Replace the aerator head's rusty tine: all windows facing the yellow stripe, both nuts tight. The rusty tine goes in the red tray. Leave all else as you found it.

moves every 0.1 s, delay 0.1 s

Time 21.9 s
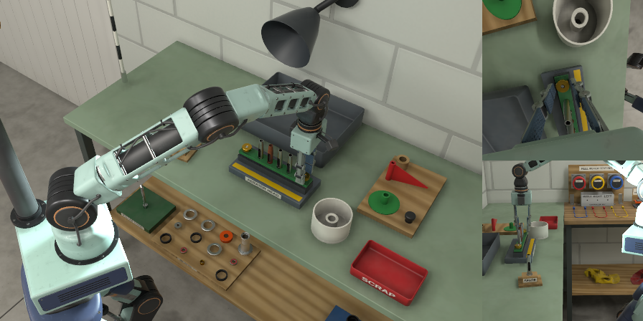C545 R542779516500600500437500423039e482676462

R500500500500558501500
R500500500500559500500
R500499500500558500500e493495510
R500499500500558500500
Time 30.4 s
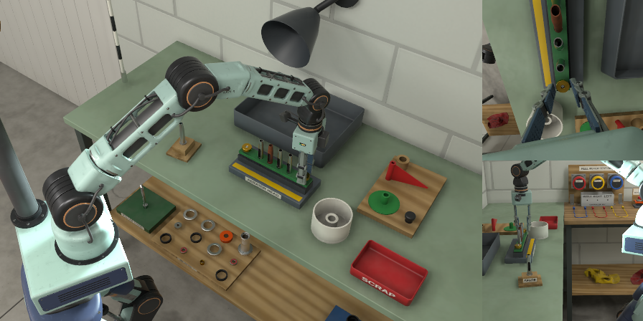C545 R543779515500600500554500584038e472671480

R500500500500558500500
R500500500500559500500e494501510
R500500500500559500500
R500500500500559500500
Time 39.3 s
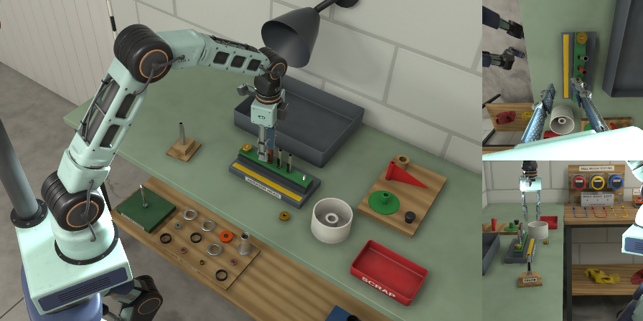C545 R514758520500600499548501588040e450649477

R480502542501552500500
R480504540501552500500
R482506536501552500500
R487515526500552500500
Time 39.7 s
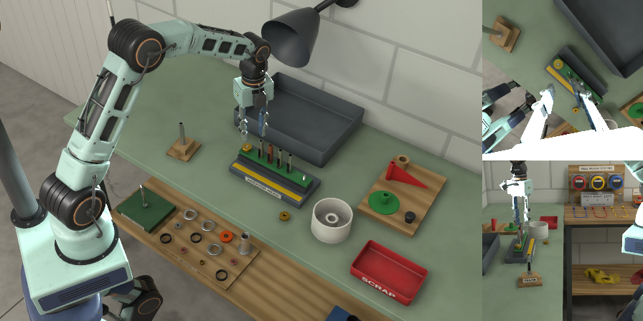C545 R505759539500600500596500528040e445652488

R493524515500551500500
R498529506501549500500
R499529501501544500500
R500523500501533500500e491512518
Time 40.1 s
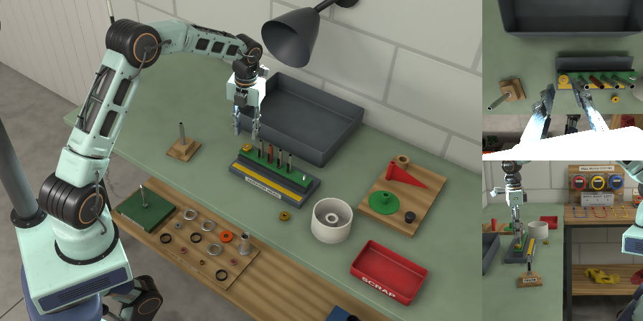C545 R502768546500600500588500453040e441658498

R500515500500522499500e487511519
R500507500500511499500e491506511
hold
hold
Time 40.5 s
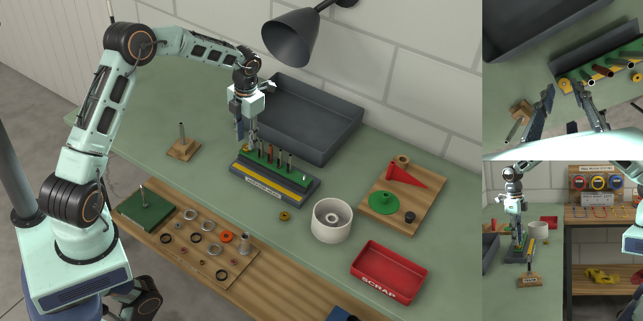C545 R502776547500600500566500425040e437663505

R499500500500500500500
hold
hold
hold
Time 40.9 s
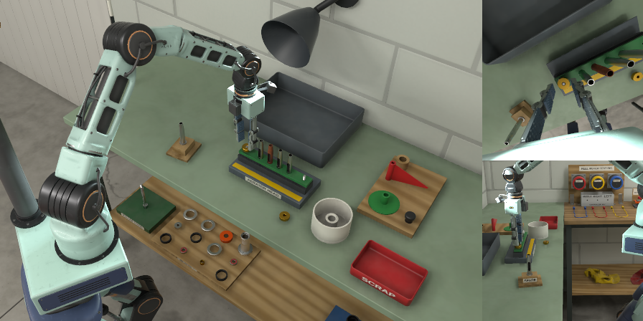C545 R502776546500600500565500424040e437663505

R501504499
R501509498e499505505
R500511498e498507507
R500509500500500500482e498506507
R500505500e499504504
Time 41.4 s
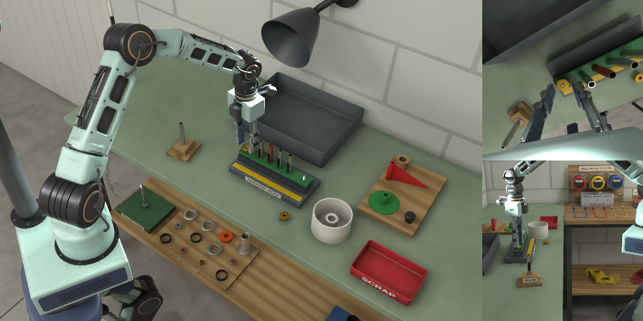C545 R502779546500600500565500424040e437664507

R500502500
hold
hold
hold
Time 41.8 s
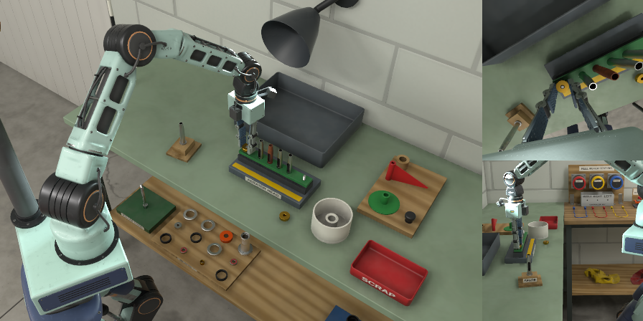C545 R502780546500600500565500424029e437665508

R499500500500495500490
R499500500500475500500
R499500500499453500500
R500500500499443500500
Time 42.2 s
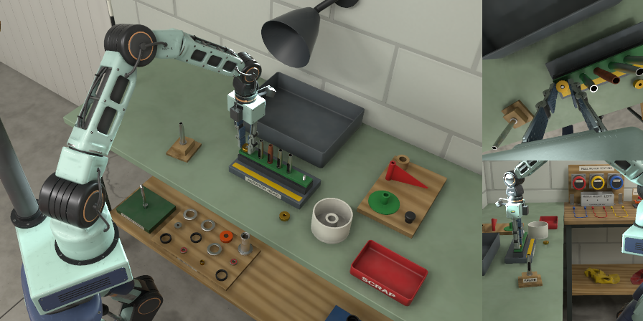C545 R502780546500600500576500435028e438665507

R499500500500441500500
R499500500500440500500
R499500500500440500500
R499500500500441500500
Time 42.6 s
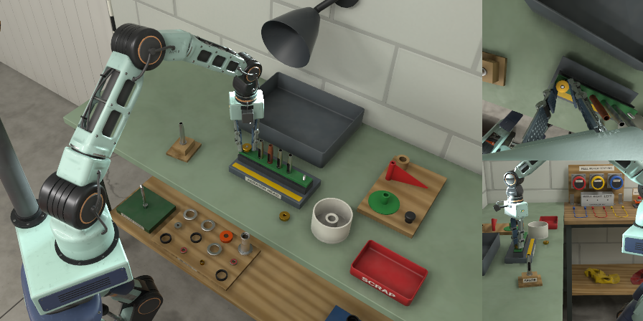C545 R502780546500600500598500517028e443663502

R499500500499441501500
R499500500499442501500
R499500500500441501504
R499500500500441501500
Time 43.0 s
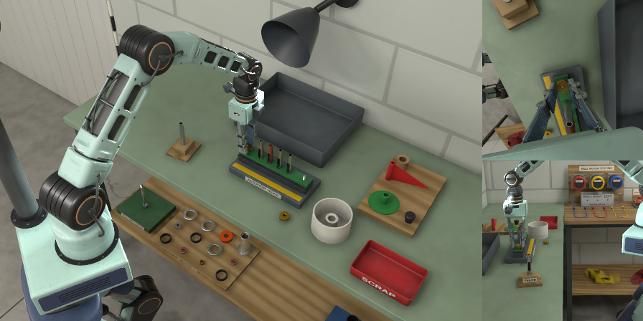C545 R502780546501600500548500587028e449661496

R499500499499442500500
R499500499499441500500
R499500499499441500500
R499500499499441501500
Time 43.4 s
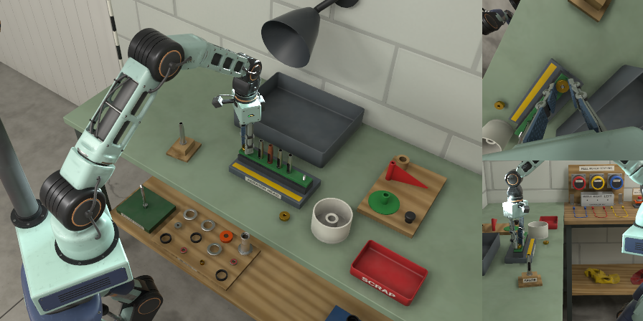C545 R502780546501600500462500593028e454661491

R499500499499441501500
R499500499500441500500
R499500499500441500500
R499500499499441500500
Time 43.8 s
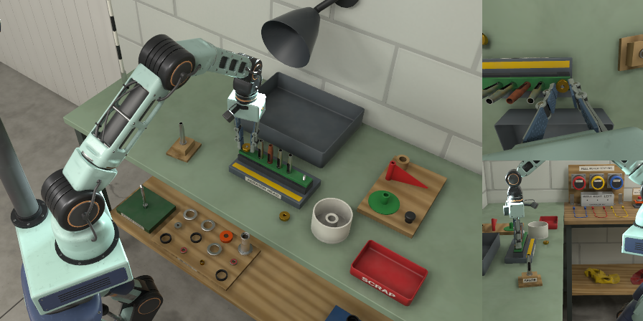C545 R502780546500600500404500528028e460662486

R500500499499442500500
R500500498500442500500
R500500498500441500500
R500500499500441500500
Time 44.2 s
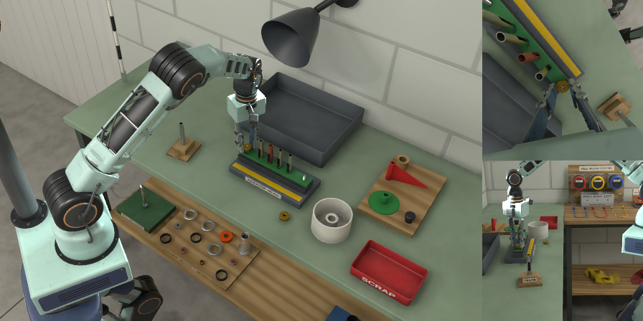C545 R502780546500600500418500443028e466665481

R500500499500442500500
R500500499500442500500e516511486
R500500499500441500500
R500501499500441500500
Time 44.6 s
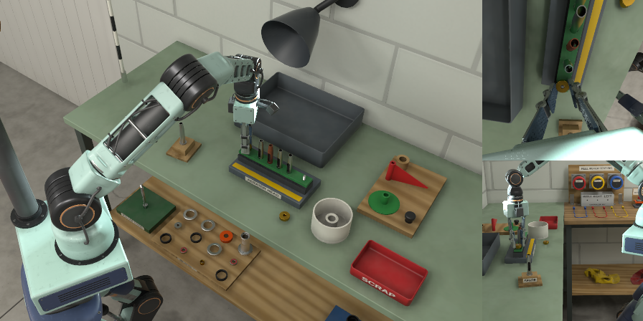C545 R502780546500600500492500400028e472668475

R500501499500442500500
R500501499500442500500
R500501499500445500510
R500501499500465500500
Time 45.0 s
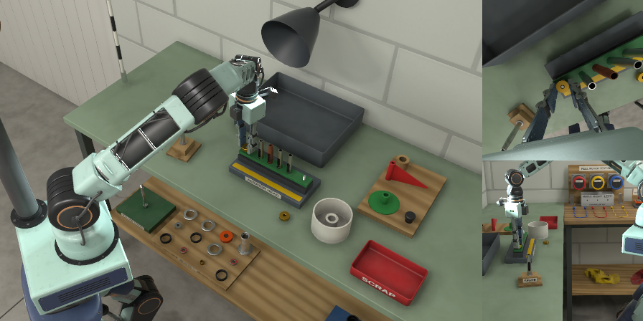C545 R502780546500600500573500431028e478673471

R500501499500488500500
hold
R500500500500500500500
hold
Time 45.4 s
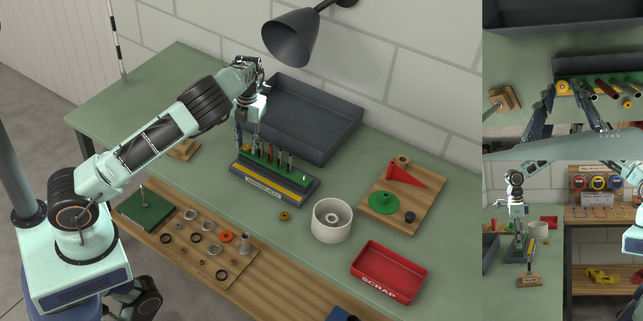C545 R502780546500600500590500457039e479675469

hold
R500499501500525500500
R500499502500550500500
R500499502500558500500
R500500500500558500500
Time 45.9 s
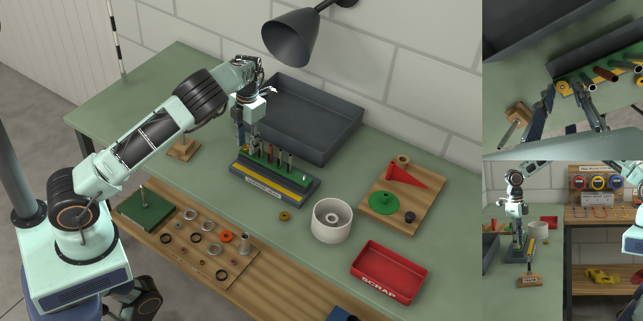C545 R502780546500600500561500420038e477673471

R500499500500559500500
R500499500500559501500e490492509
R500500500500559501500
R500500500500558500500
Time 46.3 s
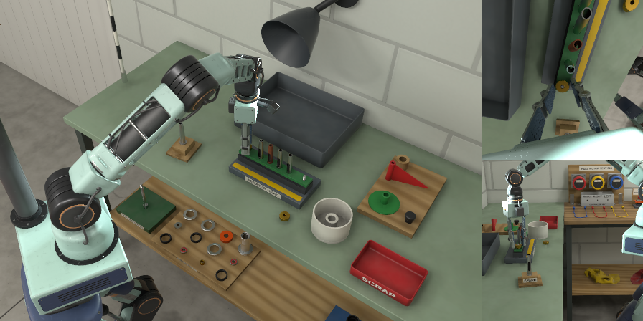C545 R502779546500600500475500403038e472668476

R499500501500558500500
R500500500500559500500
R500500500500559500500
R500500500500558500500
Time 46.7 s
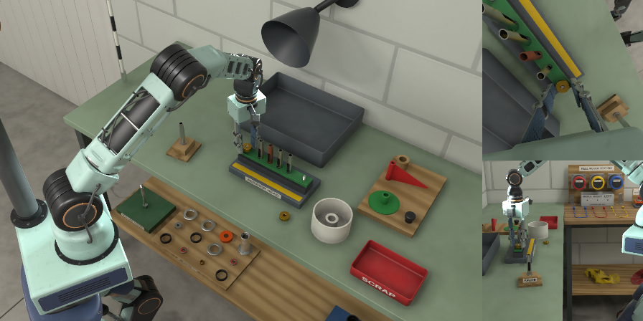C545 R502780546500600500409500458039e466665481

R500500500500558501500
R500500500500558501500
R500500500500559500500
R500500500500559500500
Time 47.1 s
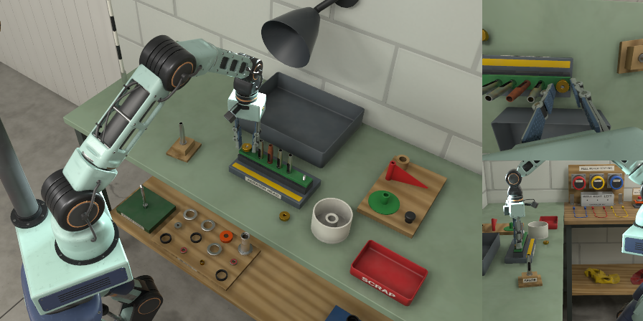C545 R502780546500600500410500544039e460662486

R500500500500559500500
R500500500500558500500
R499500500500559500500
R500500500500559500500
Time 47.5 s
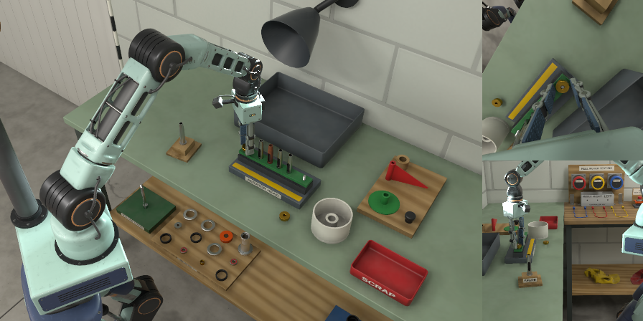C545 R502780546500600500479500598039e454661492

R500500500500558500500
R500500500500558500500
R500500500500559500500
R500500500500559500500
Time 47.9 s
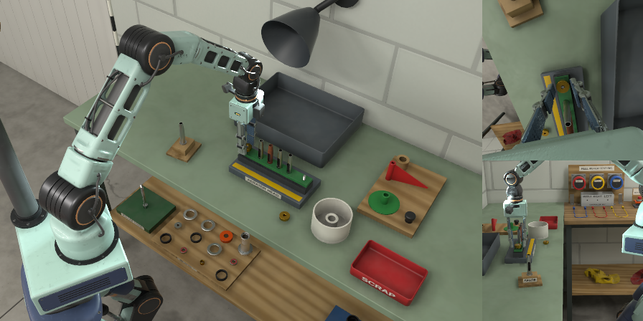C545 R502780546500600500563500578038e448662497

R499500500501558500500e490501509
R499501500500558500500
R500501499500559500500
R500500500500558500500
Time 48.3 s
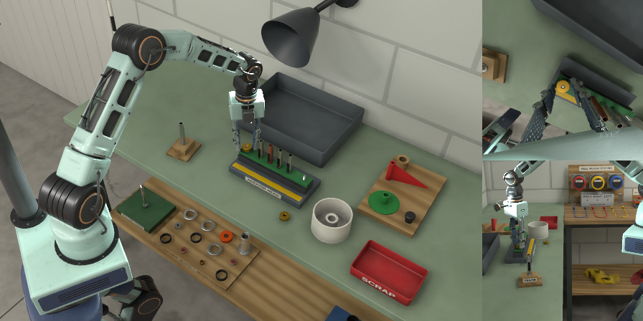C545 R502780546499600500600501500039e443663502

R500499500500559500500
R500500500500555500484
R499501500500534499500e489505510
R500500500500511499500
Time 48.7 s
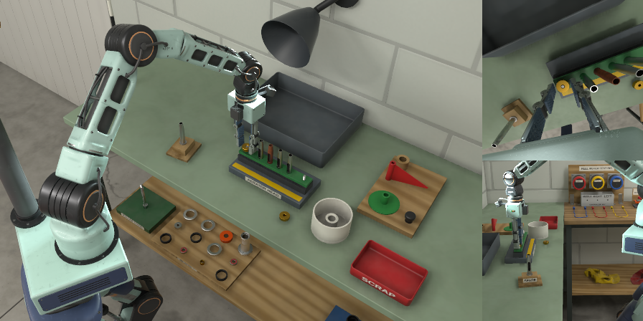C545 R502780546499600500568500427035e438665507

hold
hold
hold
R500500500500496500500
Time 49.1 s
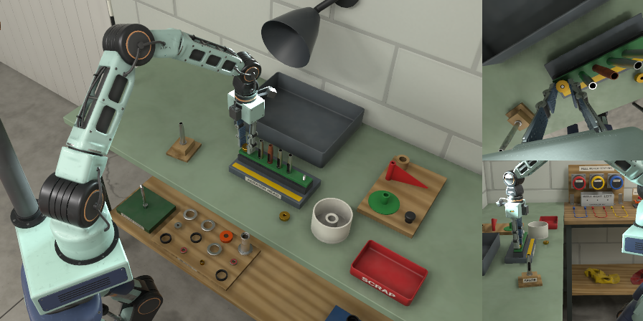C545 R502780546500600500565500424029e436665508

R500500500500475500500
R500500500500453500500
R500500500499443500500
R500500501499441500500
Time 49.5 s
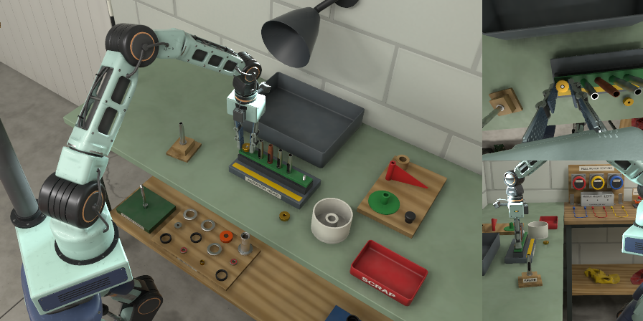C545 R502780546500600500593500463029e438664506

R499500501500442500500
R499500501500442501500
R499500501500441501500
R499500501500442501500
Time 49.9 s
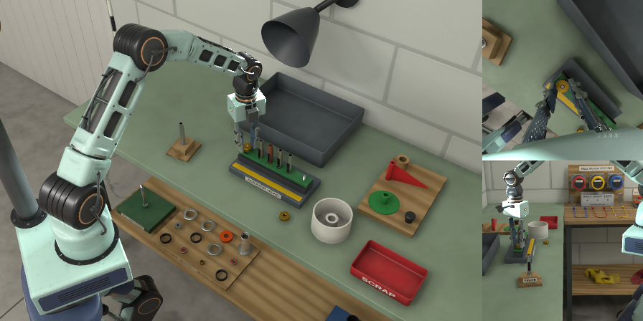C545 R502780546501600499587500549029e444662501

R499500501500441501500
R499500500500441501500
R499500500500442501500
R499500500499441501500
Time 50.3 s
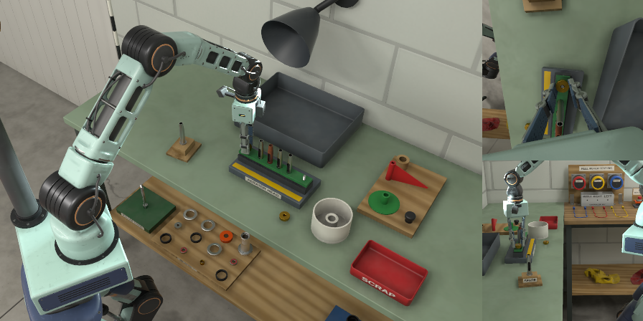C545 R502780546501600500517500599029e450661495

R499500500499441500500
R499499500500441500500
R499499500500441501500
R499499500499442500500
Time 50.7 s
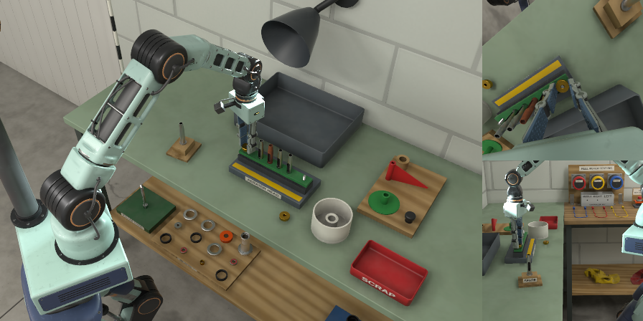C545 R502780546501600500434500575029e455661490

R499499499500442500500
R499499499500442500500
R500499499499440500500
R500499499499441500500
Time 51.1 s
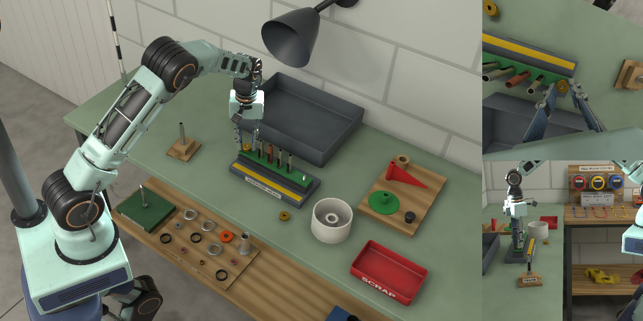C545 R502779546500600500400500495029e461662485

R500499499500442500500
R500499499500441500500
R500499499500441500500
R501499500500442500500
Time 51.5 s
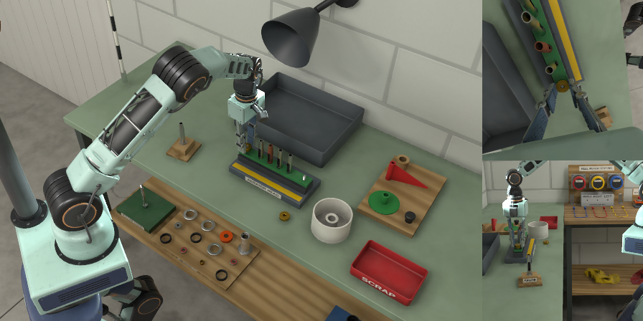C545 R502779546500600500441500419029e467665480

R501499500500442500500
R501499500500441500500
R501499500500441500500
R501499500500441500500
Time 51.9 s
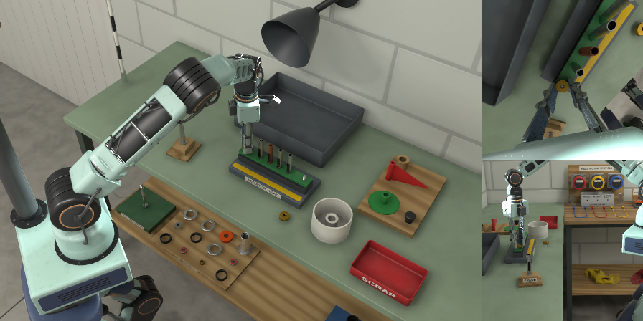C545 R502779546500600500527500404029e473669475

R501499500501442500500
R501499500501446500510
R501499501501466500509e509509493
R500500500500488500500
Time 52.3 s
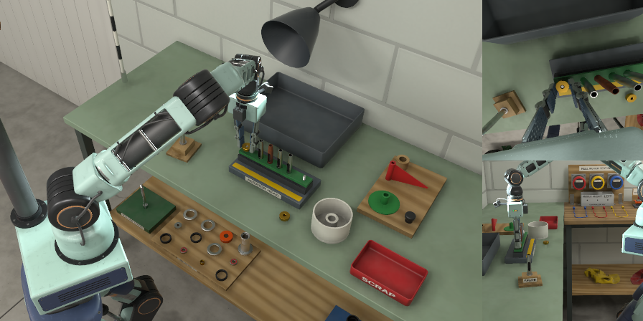C545 R502779546500600500588500453034e478673471

hold
hold
hold
R500500500500525500500
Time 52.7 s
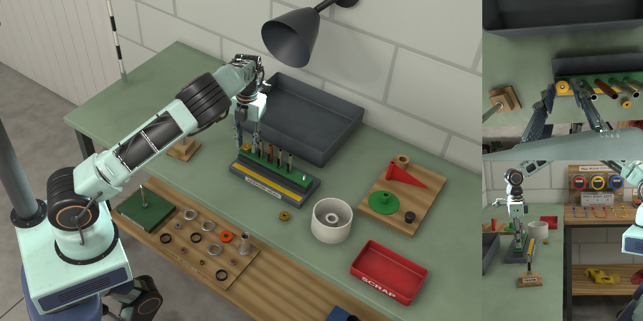C545 R502779546500600500590500457038e479674470

R500500500500549500500
R499500501500558500500
R500500500500559500500
R500500500500558500500
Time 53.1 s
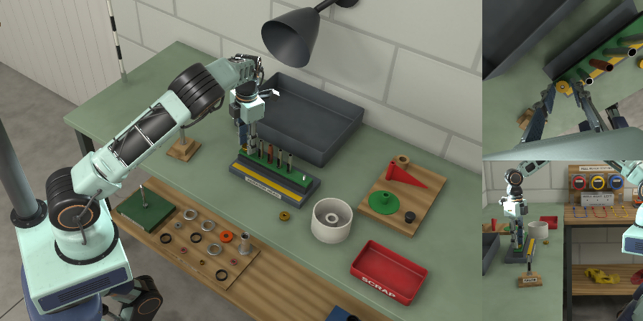C545 R502779546500600500541500409038e475671473

R500500500500558500500
R500500500500559500500
R500500500501560500500
R500499500500559500500
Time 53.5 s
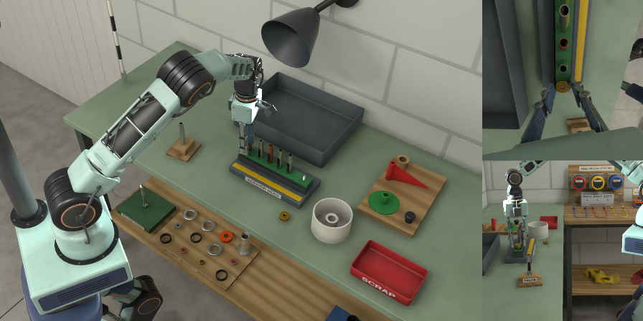C545 R502779546500600500455500411038e469666478

R499500500500559501500
R500500501500558500500
R500500500500558500500
R500500500500559500500
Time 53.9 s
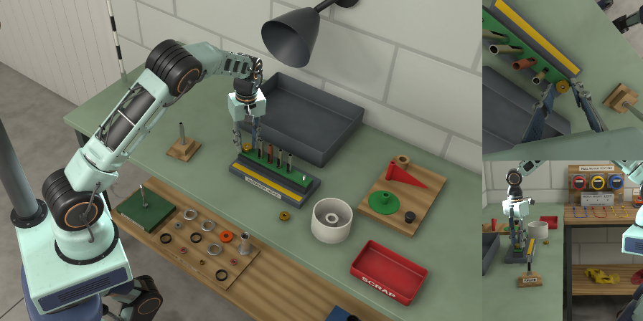C545 R502779546500600500402500479038e463663483

R500500499500559500500
R500500500500559500500
R499500500500558500500
R500500500500558500500
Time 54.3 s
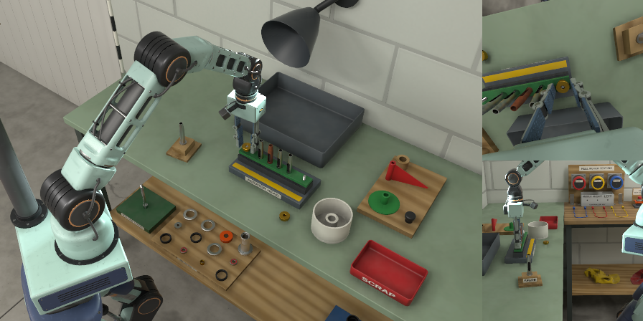C545 R502779546500600500422500563038e457661488

R500500500500559500500
R500500500501559500500
R500500500501558500500
R500500500500559500500e490501509
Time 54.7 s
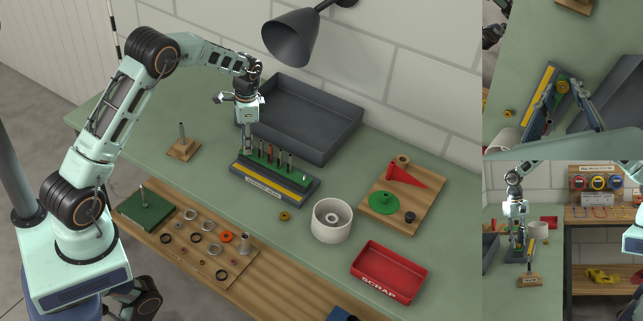C545 R502779546500600500501500600038e451661494

R499500500500558500500
R500500500500559500500
R500500500500558500500
R500501500500558500500
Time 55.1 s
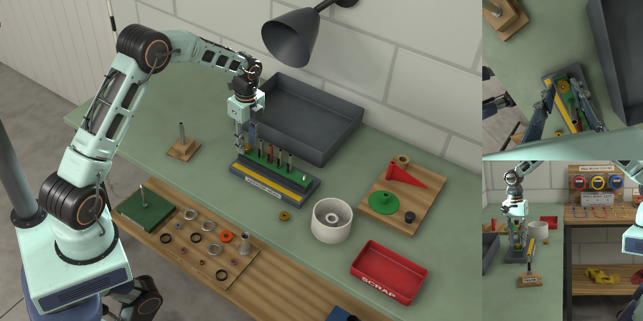C545 R502779546500600500579500562038e446661498

R500500500501558500500
R500500500501558500500
R500500499500558500500
R499500500500559500500
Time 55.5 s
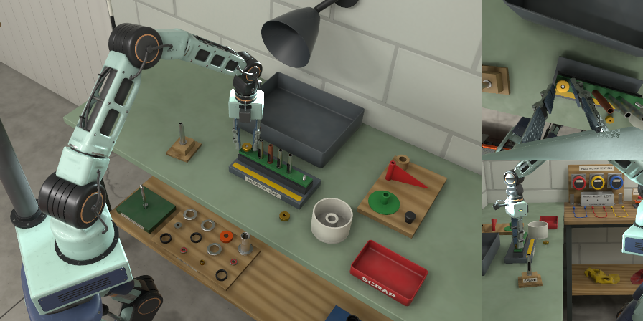C545 R502779546500600500598500478038e441663504

R499500500500555500484
R500500500500533500500
R501500500500511500500
hold
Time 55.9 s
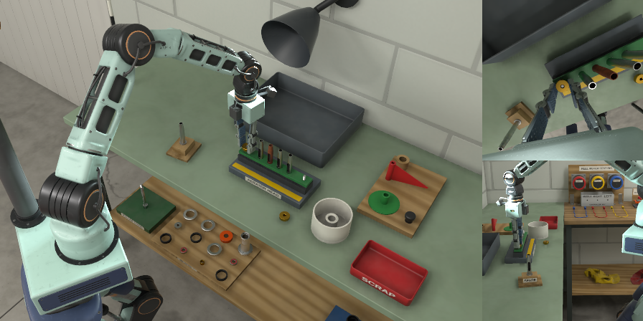C545 R502779546500600500565500424029e436665508

R500500500500496500500
R500500500500475500500
R500500500500453500500
R500500501500443500500
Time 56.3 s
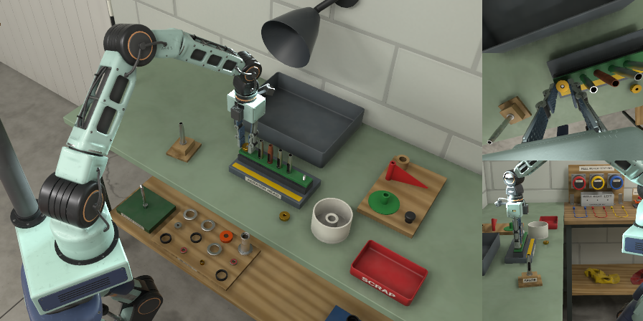C545 R502779546500600500582500443029e437665507

R500500501500441500500
R500500501500441500500
R499500501500441500500
R499500501500441500500
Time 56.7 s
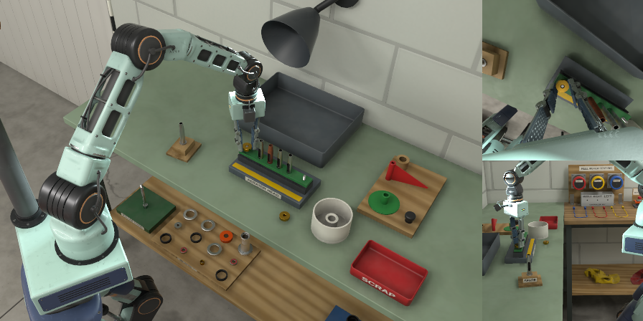C545 R502779546500600500596500527029e443663502

R499500501500440500500
R499500501500441501500
R499500501500442501500
R499500500500442501500
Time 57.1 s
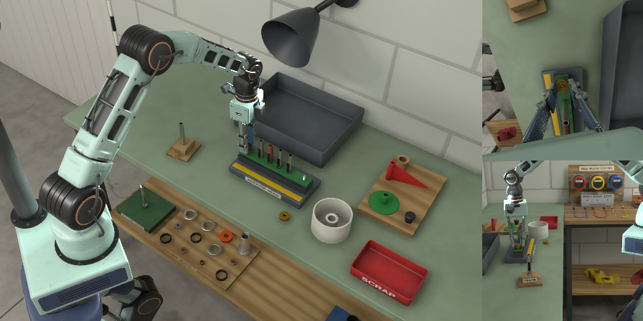C545 R502779546500600500538500592028e448661497

R498500500500441500500
R498500500500441500500
R499500500499440500500
R499500500499441501500
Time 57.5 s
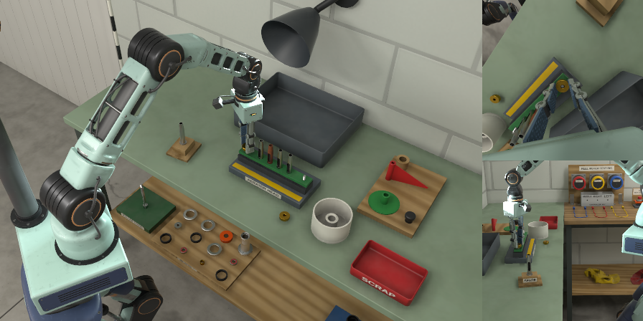C545 R502779546501600500452500588028e453661491

R499500499499442501500
R499500499500441500500
R499500499500441500500
R499500499500441500500
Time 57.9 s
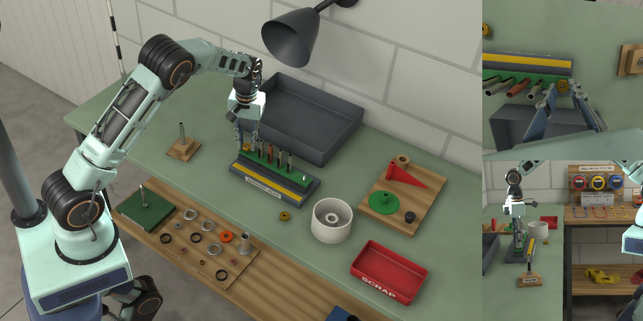C545 R502779546500600500402500518028e459662486

R500500499499441500500
R500500499500442500500
R500500499500442500500
R500500499500441500500
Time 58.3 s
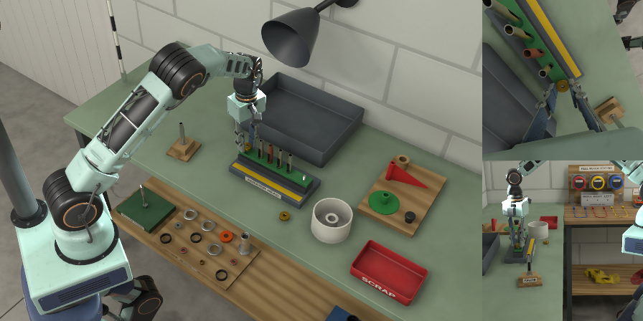C545 R502779546500600500424500435028e465664481

R501500499500441500500
R501500500500441500500
R501500500500441499500
R501500500500441499500
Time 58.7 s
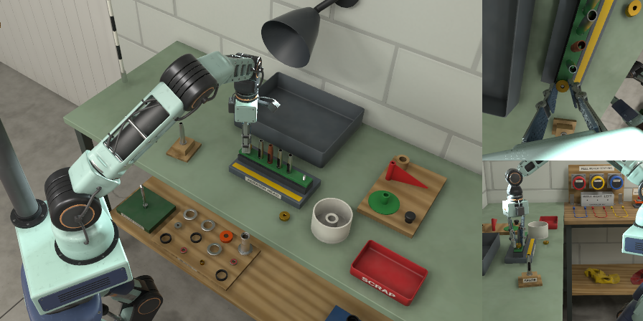C545 R502779546500600500504500400028e471668476

R501500500500441500500e515513487
R501500500500441500500
R501500500500446500510
R501500501501466500500
